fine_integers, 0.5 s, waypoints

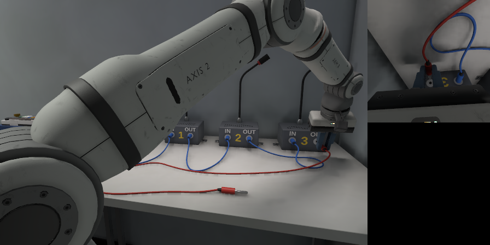R 578 -576 47, 39 -9 -92, 24 97 0, 13. Camera -120 -154 288, 98 4 -22, 3 -100 -3
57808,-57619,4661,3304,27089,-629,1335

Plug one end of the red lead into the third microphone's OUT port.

60140,-58250,4650,3310,27087,-636,0
